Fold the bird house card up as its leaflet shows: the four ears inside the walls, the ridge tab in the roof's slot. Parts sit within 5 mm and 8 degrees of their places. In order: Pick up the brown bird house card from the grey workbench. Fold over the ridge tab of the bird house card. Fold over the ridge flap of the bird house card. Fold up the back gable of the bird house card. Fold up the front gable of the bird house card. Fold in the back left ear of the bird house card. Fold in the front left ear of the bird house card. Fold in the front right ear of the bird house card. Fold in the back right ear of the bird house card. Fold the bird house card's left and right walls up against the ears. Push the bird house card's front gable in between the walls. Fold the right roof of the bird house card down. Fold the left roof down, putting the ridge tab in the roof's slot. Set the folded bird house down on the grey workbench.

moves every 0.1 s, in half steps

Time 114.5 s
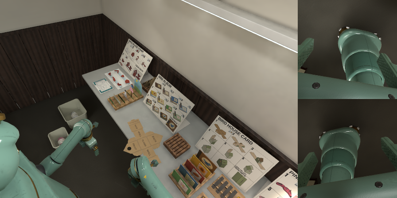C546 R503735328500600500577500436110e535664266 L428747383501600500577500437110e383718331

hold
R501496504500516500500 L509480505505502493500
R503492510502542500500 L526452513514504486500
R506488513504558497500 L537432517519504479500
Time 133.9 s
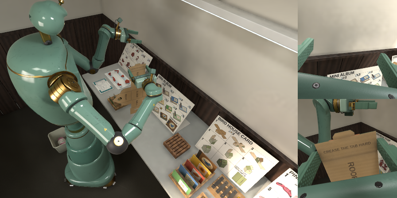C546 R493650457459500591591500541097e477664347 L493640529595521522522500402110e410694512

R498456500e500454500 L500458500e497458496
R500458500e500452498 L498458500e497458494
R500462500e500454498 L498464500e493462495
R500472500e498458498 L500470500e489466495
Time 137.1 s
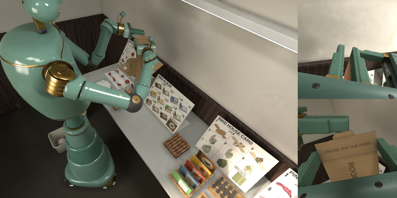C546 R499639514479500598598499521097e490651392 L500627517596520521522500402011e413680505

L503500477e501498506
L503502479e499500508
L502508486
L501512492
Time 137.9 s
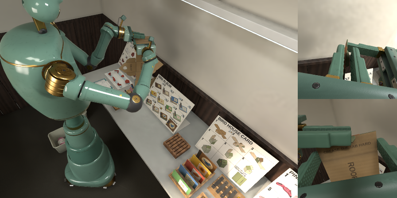C546 R498639514479500598598499521097e490651392 L500630513596520521522500402012e411682507

hold
hold
hold
hold
hold
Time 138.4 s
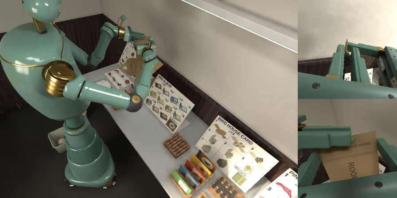C546 R499639514479500598598499521097e490651392 L500630513596520521522500402012e411682507

hold
L498498500
hold
hold
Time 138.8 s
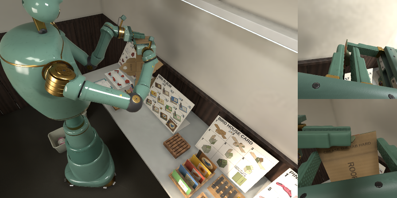C546 R499639514479500598598499521097e490651392 L500630513596520521522500402012e411682507

hold
L498500498500500500488
hold
hold
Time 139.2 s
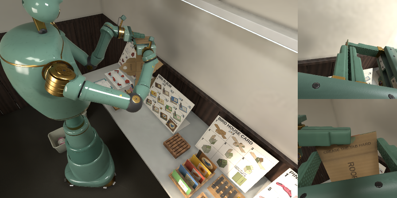C546 R498639514479500598598499521097e490652392 L500630513596520521521500402001e411682506

hold
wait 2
L500498498500500500523
hold
hold
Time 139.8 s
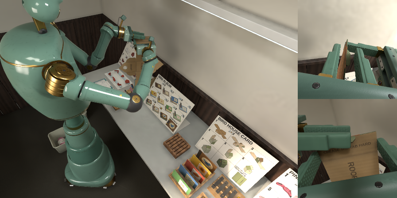C546 R499639514479500598598499521097e490651392 L500630513596520521521500402024e411682506

hold
L492500499
L479500497
L469500494
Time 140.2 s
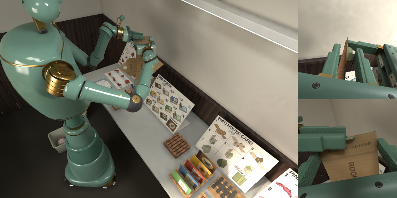C546 R499639514479500598598499521097e490651392 L499630513596520521521500402024e410682506

L465502493
L471502494
L481504496
L490504497
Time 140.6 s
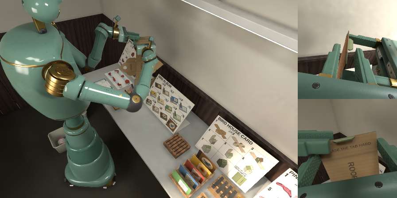C546 R499639514479500598598499521097e490651392 L492631511596520521521500402024e407685504

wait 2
L500500500
hold
L500500500502500500475
hold
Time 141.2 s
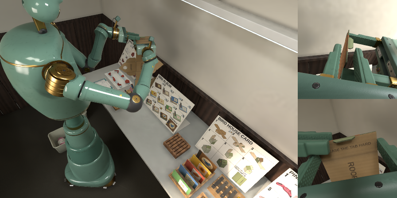C546 R499639514479500598598499521097e490651392 L492631511596520521521501402007e407685504

hold
hold
hold
L498498500
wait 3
R500500500500500500514
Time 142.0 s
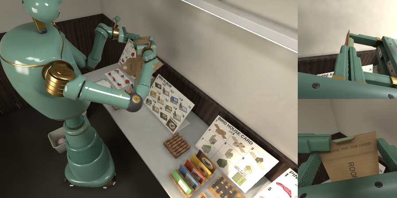C546 R499639514479500598598499521097e490651392 L492631511596520521521501402001e407685504

hold
hold
hold
R498508500506500503500
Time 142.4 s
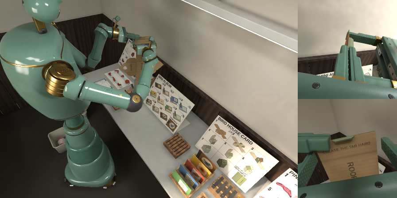C546 R499639514479500598598499521110e490651392 L492631511596520521521501402001e407685504

R497522504519500506500
R497534506527500507500
R499540506531500506500
R501540504531500506500
